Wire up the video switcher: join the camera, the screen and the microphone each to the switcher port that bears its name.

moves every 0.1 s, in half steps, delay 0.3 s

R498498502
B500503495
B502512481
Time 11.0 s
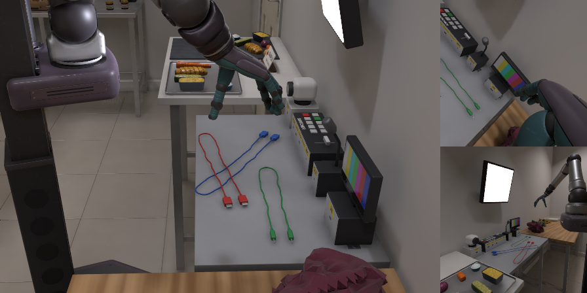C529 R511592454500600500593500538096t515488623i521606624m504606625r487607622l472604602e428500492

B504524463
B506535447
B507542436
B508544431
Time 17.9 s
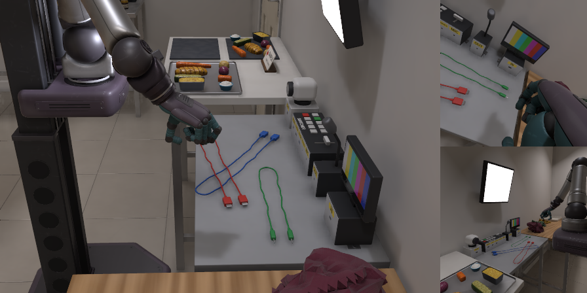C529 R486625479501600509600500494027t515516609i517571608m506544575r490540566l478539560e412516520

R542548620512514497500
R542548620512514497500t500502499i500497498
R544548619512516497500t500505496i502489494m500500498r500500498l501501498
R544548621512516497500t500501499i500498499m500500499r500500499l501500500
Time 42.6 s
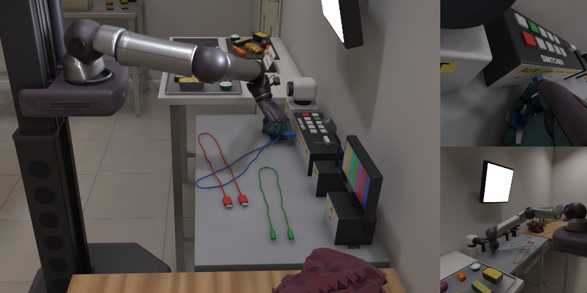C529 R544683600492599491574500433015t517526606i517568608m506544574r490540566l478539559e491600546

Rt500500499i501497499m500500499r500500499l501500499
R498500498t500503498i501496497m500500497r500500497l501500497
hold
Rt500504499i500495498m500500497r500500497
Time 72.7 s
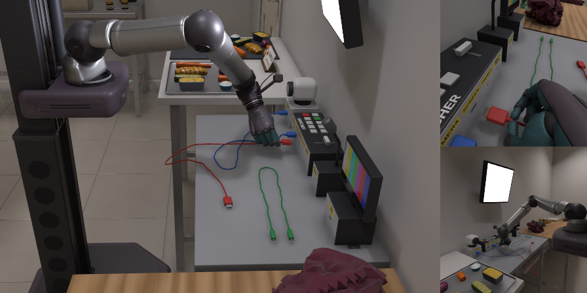C529 R545674574548588501502500400000t518536606i519553608m507544567r490542560l479540554e488577539

hold
hold
hold
hold
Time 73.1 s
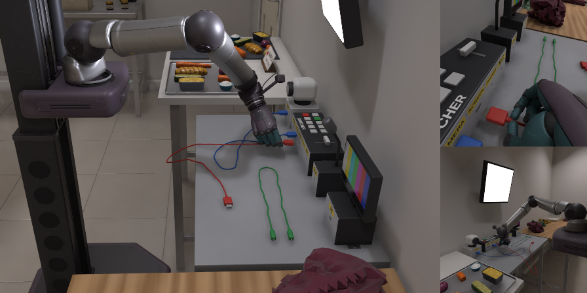C529 R546674574548588501502500400000t518536606i519553608m507544568r490541560l479540554e488577539

hold
R497498497
hold
hold
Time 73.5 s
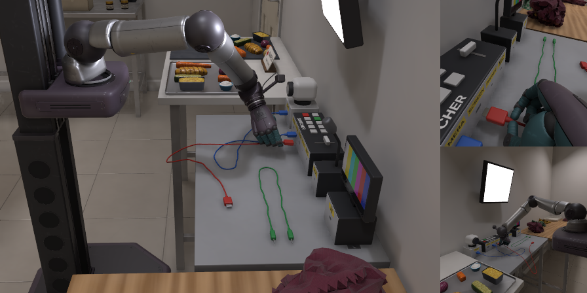C529 R546674574548588501502500400000t518536606i519553608m507544568r490541560l479540554e488577539

hold
hold
R504500499503498493500
R508500498506496488500
R512500497506494490500
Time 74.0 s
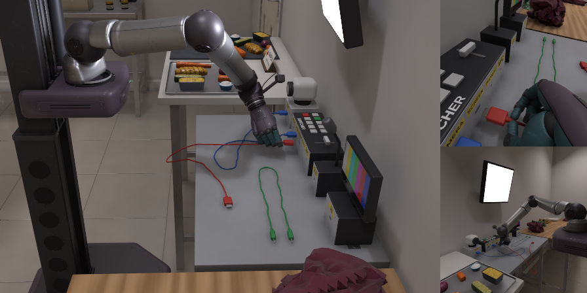C529 R546674574548588501502500400000t518536606i519553608m507544568r490541560l479540554e488577539

R512498497
R514496499502498498500
R512498499
hold
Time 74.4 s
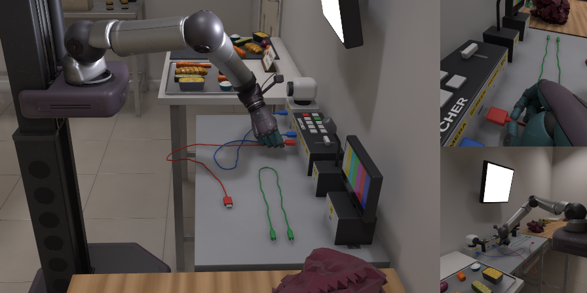C529 R548675574552586504504502400000t518536606i519553608m507544568r490541560l479540554e488577538

hold
R502498502
Rt501504499i501496498m500500499
Rt501504498m500500498r500501499l500500499
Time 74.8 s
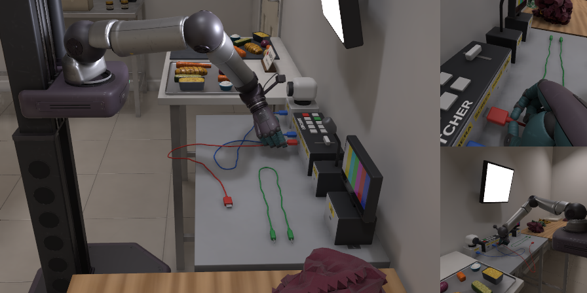C529 R550674574552585504505502400000t517536606i519553608m507544568r490541560l479540554e488577538

Rt501505498i501495497r500501498l500501498
R504498499m500500497r500501497
R508498500l500501498
R512498499m500501498r500501498
R515498501m500501498
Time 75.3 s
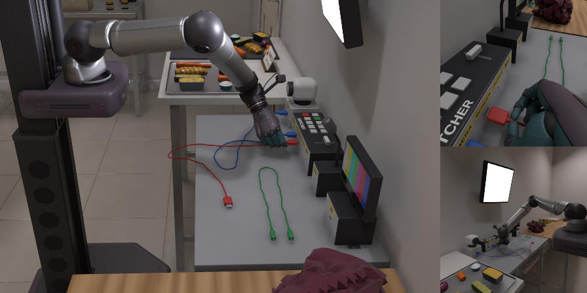C529 R550674574552585504505502400000t517536606i519553608m507544566r490542559l478541553e488577538

R516498500e502512500
R517496502500500498500e502510502
R519496502
R521494501
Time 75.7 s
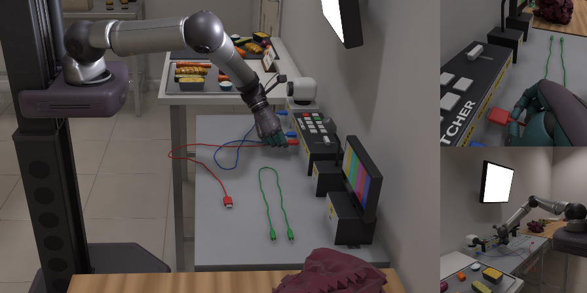C529 R551674574552585504505502400000t516536606i519553608m507545564r490543557l478541552e488577538

R517496502
hold
hold
hold
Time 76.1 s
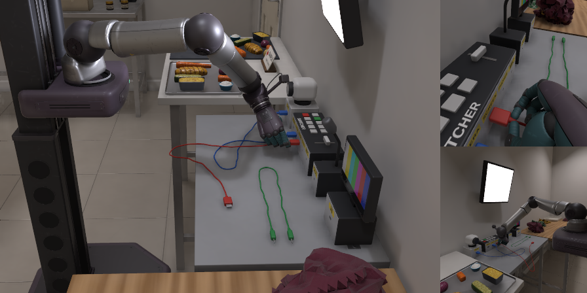C529 R552674574552585504505502400000t516537606i519554608m507545563r490543557l478541552e488579538

R510496500
R506498499
R502498500
R498498498500500500500
R494498499
R491498498
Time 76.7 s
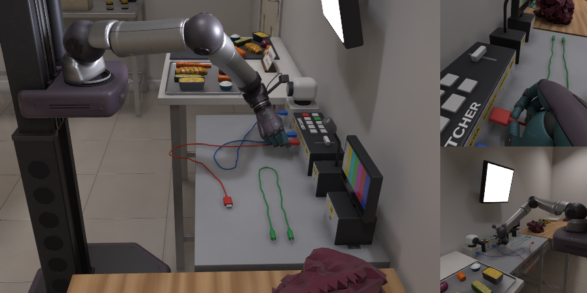C529 R552674574553585504505502400000t516537606i519554608m507545563r490543557l478541552e488578538

hold
Ri501495497l500500499
Rt501503499i501496498m500499502l501500500
Rr500499501l501500501
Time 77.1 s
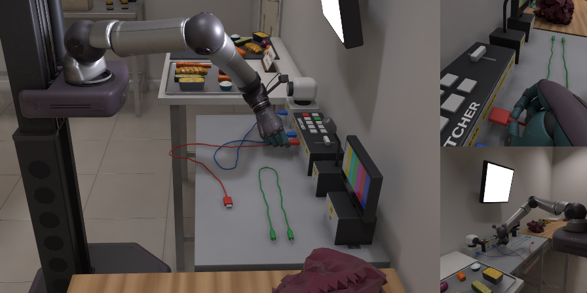C529 R552674574553585504505502400000t517537606i519553608m507545563r490543557l478541552e488578538

Rt501504498m500499502
Ri501495497
Rt500504498i500496497m500500501r500500501l500500501
R498496500t500500499i500502499m500500504r500499504l501499503
R494490499t500497500i499508500m499501505l500499503
R489482498t500495501i499509500m500500504r500497504l501498506
R484474491500502500500t500495500i499507500m500500502r500498504
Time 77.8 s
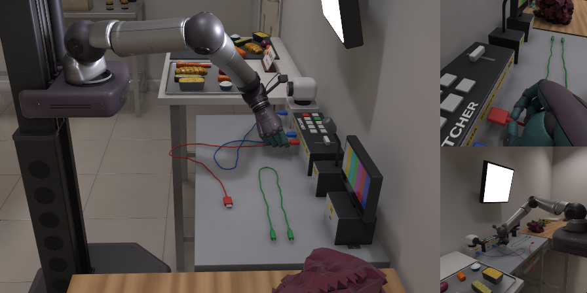C529 R552674574552585504505502400000t518536606i519553608m507544565r490542558l479541553e488578538

R481468478500508500500m500500502l500499504
R477468454500518502500t500499500m500500502
R476474423500530502500m500499504r500501501
R475486401500540502500r500501501e479492453
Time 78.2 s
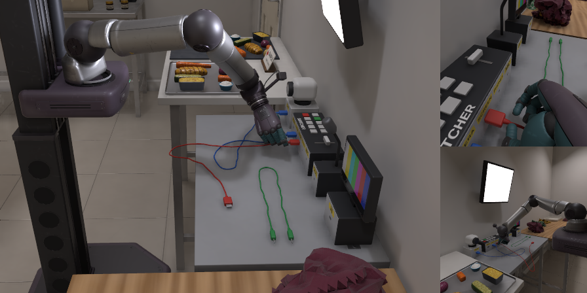C529 R550672573552585504504502400006t518531606i518562608m507544570r490539564l479539559e487576537

R477492388500546502500m500500502e479500452
R478496384498548502500e479506452
R477496382498550502500
R477498382498550502500
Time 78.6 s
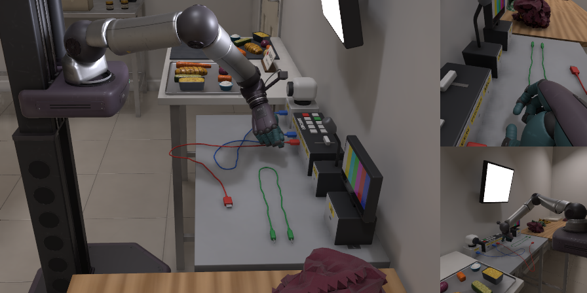C529 R546668560552586495487502401007t518531607i518563608m507543574r490540565l479539560e484572532

R477498382500550502500
R477500382500548502500
R477504382500548502500
R477506382500548502500e481522461
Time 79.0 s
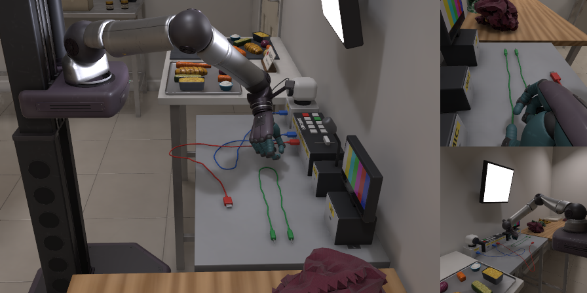C529 R542667537546586479456502410007t518531607i518563608m507544574r490540566l479539560e480573522

R479508382498550502500e481528463
R479510382500550502500
R477512382500548502500
R477512382500548502500
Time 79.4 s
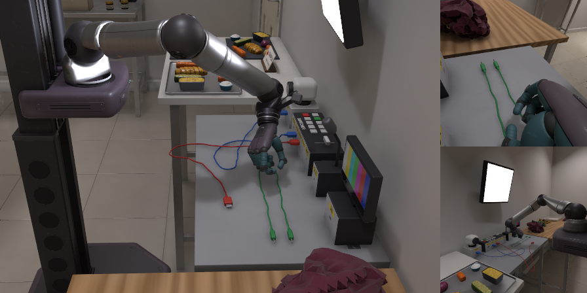C529 R538668519538587469435501424007t518531607i518563608m507544574r490540566l479539560e477574517

R477512382500548502500
R478514386500548502500
R479516392500544500500
R482518414500536500500
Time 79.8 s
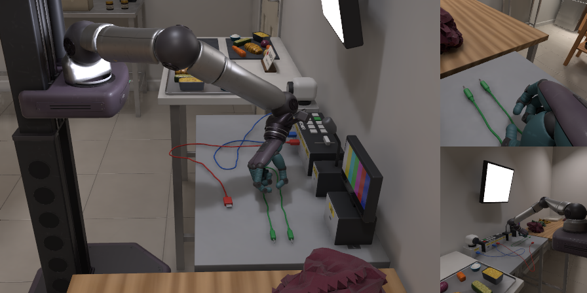C529 R535670499527587459416501446007t518531607i518563608m507544574r490540566l479539560e474579511

R489516445500522500500
R495514477
hold
hold
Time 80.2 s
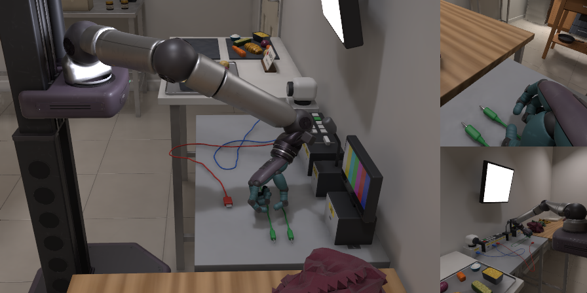C529 R531673481515588455405500468007t518531607i518563608m507544574r490540566l479539560e473586508

hold
hold
hold
R498498502
R499498504
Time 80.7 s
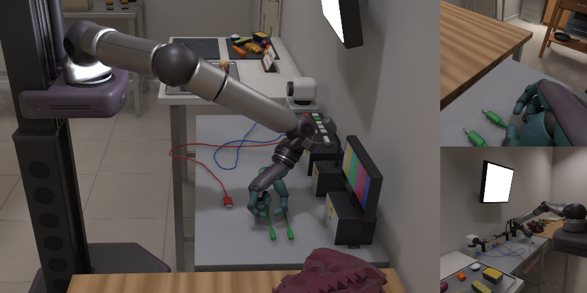C529 R531675479514588454405500470007t518531607i518563608m507544574r490540566l479539560e473588509

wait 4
R499504496500502500500
R500512492
R503522487
R505526487498502500500
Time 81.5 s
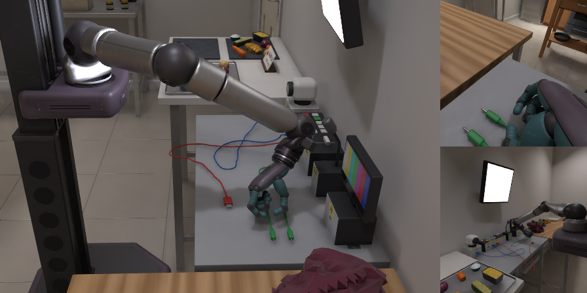C529 R531675480514588454405500470007t518531607i518563608m507544574r490540566l479539560e473588509

R503526487
R502524491
R501518494500502498500
R500518498
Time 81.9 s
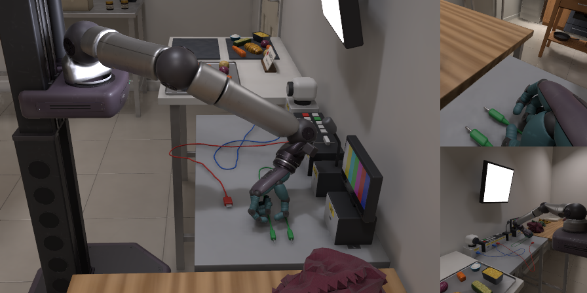C529 R532679478513588454404500472007t518531607i518563608m507544574r490540566l479539560e475593510

R500512498
R498510500
hold
hold
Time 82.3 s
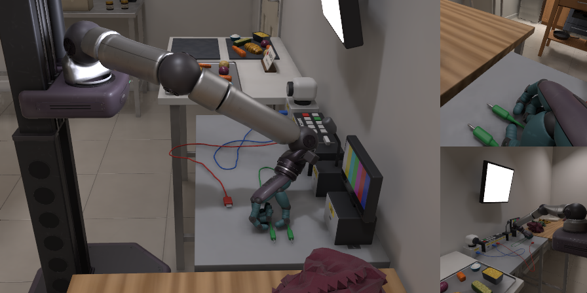C529 R532682476513588453404500473007t518531607i518563608m507544574r490540566l479539560e475595511

Rt499505500i500495500
hold
hold
R498502500i500496500
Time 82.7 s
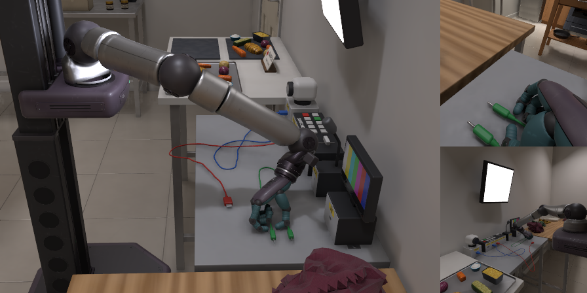C529 R532683476514587453404500473007t518531606i518563607m507544574r490540566l479539560e475596511

Ri500496500
Rt499501500i500496500
Rt500502500i501496500
Rt500503500i500501500
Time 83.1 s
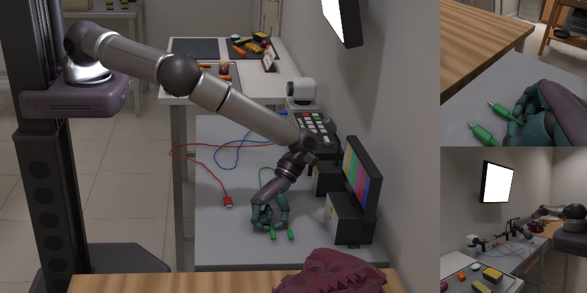C529 R532683476514587453404500473000t518536606i519557607m507544574r490540566l479539560e475596511

Rt500501499i500498499l500500499
Rt500504498i501496498m500500497r500500498l500500497
Ri501495498r500500497l501500497
Rm500500497
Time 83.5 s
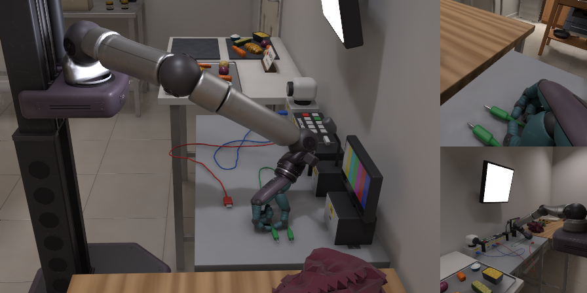C529 R532683476514587453404500473000t518537606i519555608m507544574r490540566l479539560e475596511

Ri500496498m500500497r500500497l501501497
Rm500500497r500500497
Rm500500497
Rm500500497r500500497l500500498
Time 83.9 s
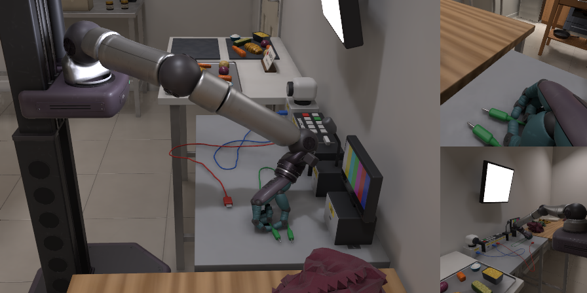C529 R532683476513587453404500473000t518537606i519554607m507544571r490540563l479539557e475596511

hold
R498496500i501496498m500500497r500501497l500500498
R498484500
R500468508500494500500
R501450520500482500500t500502499i500497499m500501499r499501499l500501499
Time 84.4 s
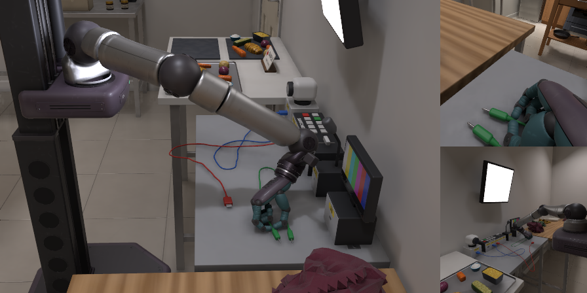C529 R532683476513587453404500473000t518537606i519554607m507544566r491540559l479540553e475596511

R505442540500466500500i500498499m500501500r499501500l500501500
R509442557500450500500m500500502r499501502l500501501
R512452569500440500500m500499503l500500502e478426485
R513470575500434502500r500500502e479438488
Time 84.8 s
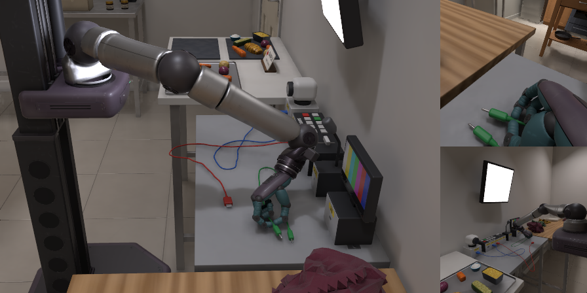C529 R533678478516588454406500467000t518537606i519554608m507544564r490541557l479540552e473589509

R513486577500432502500i501497499e484452493
R515498576500432500500e487460497
R515504576500432500500e492468500
R515510576500432500500m500500501r500500501l501500501e492474500
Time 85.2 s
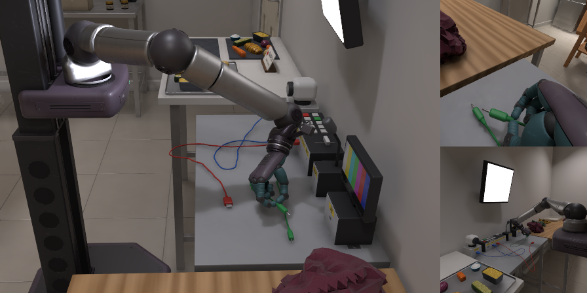C529 R535671488529588461419500441000t518537606i519554608m507544567r490542559l478541554e471579507

R515512576500432500500
R515512575500432500500
R516510572500434500500
R518506568500438500500
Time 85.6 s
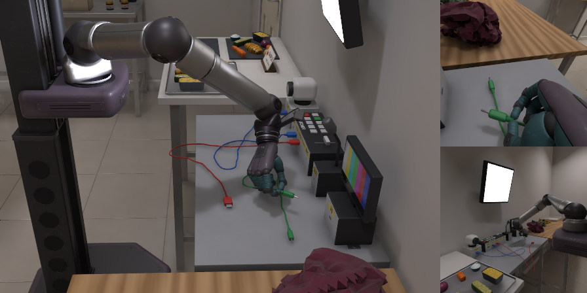C529 R539671501541588475449500414000t518537606i519554608m507544567r490541560l478541554e469573507

R523504556500450500500
R529502538500466500500
R532502522500482500500
R527502510
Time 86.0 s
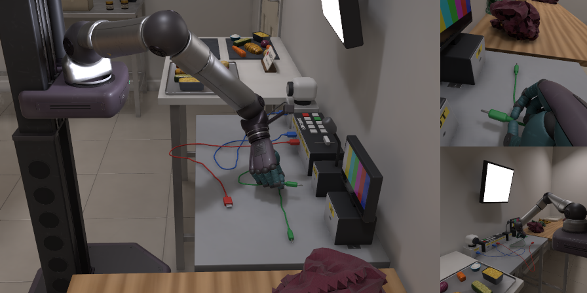C529 R543674516547588494490499401000t518537606i520554608m507544568r490542561l479541555e468569508

R517502504
hold
hold
hold
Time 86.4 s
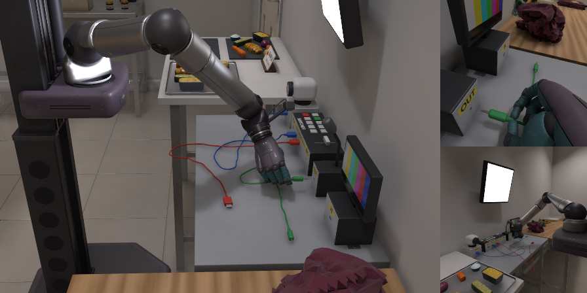C529 R547674520548588500501499400000t518537606i520554608m507544568r490542561l479541555e469570509

R502498500501496496500
R508498500500494492500e496508491
R510498500
R513498501
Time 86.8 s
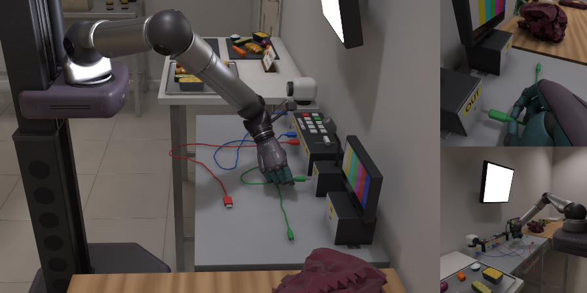C529 R548674520548588500501499400000t518537606i520554608m507544568r490542561l479541555e470570509

R513498501
R511498502
R506498501
hold
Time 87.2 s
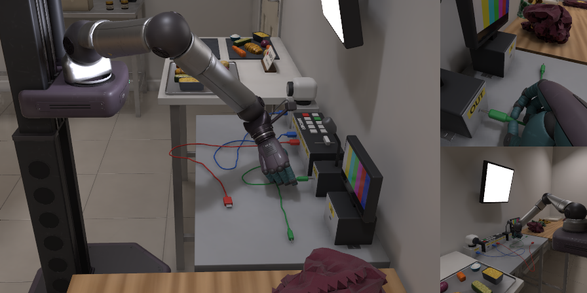C529 R551674520551586501504499400000t518537606i520554608m507544568r490542561l479541555e470571509

hold
R505498503
R509498502
R513498503
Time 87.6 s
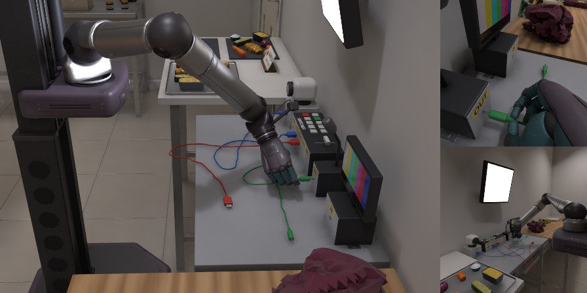C529 R552674520551586501504499400000t517537606i519554608m507544568r490542561l479541555e470572509

R515498503t501503499
R517498504i500496498m500500499r500500499l500500499
R517496504500498498500t501504499r500500498
R515496505m500501498r500501498l500500498
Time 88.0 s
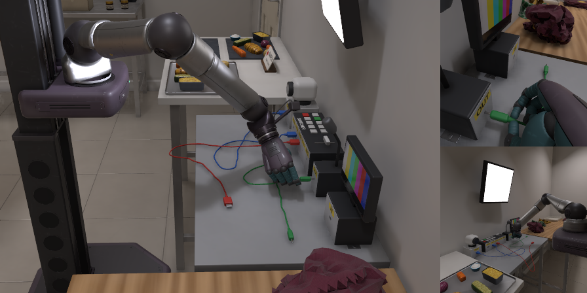C529 R553674520550586501503499400000t517537606i519554608m507544568r490542561l479541555e471572509

R520496506t502505498i501495497m500501498r500501498l500501498
R522496507m500500497r500501498
R524496507m500500497r500501498l500501498
R520496506m500501498
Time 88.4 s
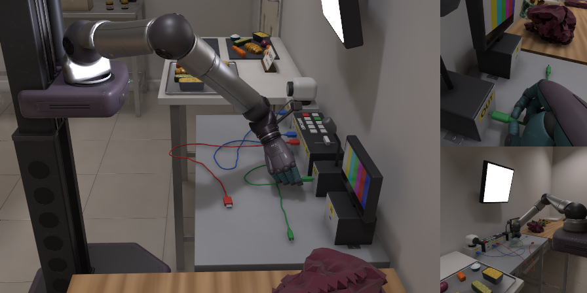C529 R554674520551586501504499400000t516537606i519554608m507544566r490542559l478541553e471573510

hold
hold
R511496504
R506496501
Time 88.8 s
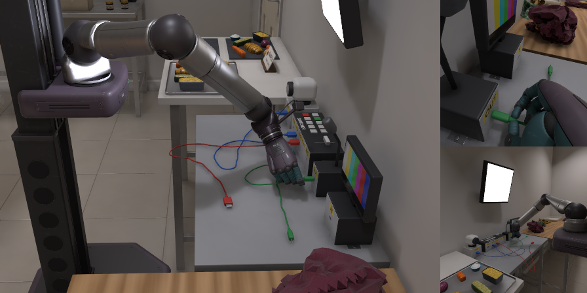C529 R556674520551586501504499400000t516537606i519554607m507545563r490543557l478542551e472573511

R502498500
R496498499500500500500
R494498499
R492498500
hold
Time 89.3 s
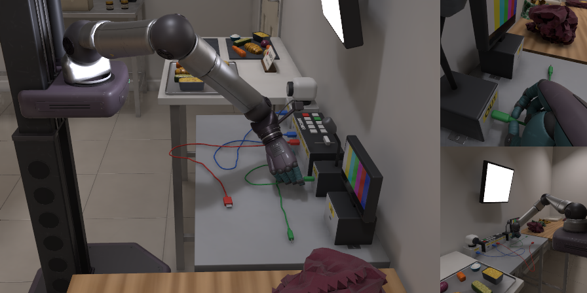C529 R556674520551586501504499400000t517537606i519554607m507545563r490543557l478542551e472573511

Rt501503499i501496499
Rt500502499i500497499m500499502r500499501l501499502
Rm500499503r500499502
Rm500499504r500499503l501499503
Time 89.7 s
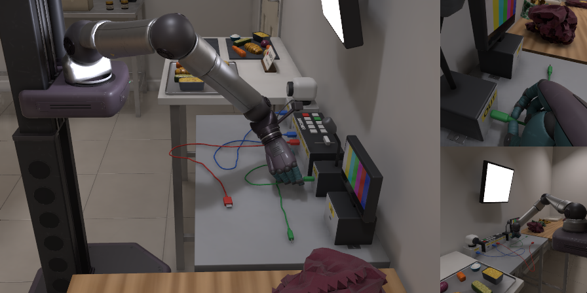C529 R555674520551586501504499400000t518537606i519554608m507545563r490543557l478542551e472572510

Rt500503498
Rt500502499
R496496501t500499499i500502499m500500502r500499503l501499502
R494492499t500496500i499507500m499501504r500499505l500499504
R490482500t500495501i499509500m499501504r500500504l500499504
R482472494502504502500t500496500m500501503r500500502l500499504
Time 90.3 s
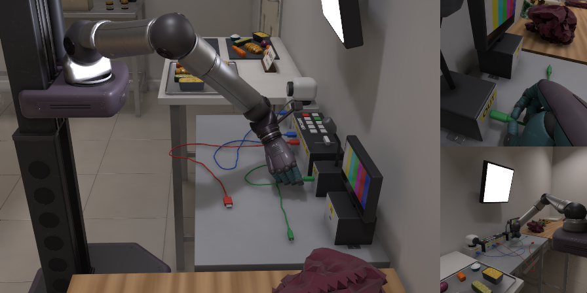C529 R555674520551586501504499400000t518537606i519554608m507544567r490542560l479541554e471572510

R472464484505510505500t500498500m500500502r500500502l500500502e476474483
R463466463513522511500l500500501
R451478439520534518500m500500501r500499501
R447494422530544522500m500499501
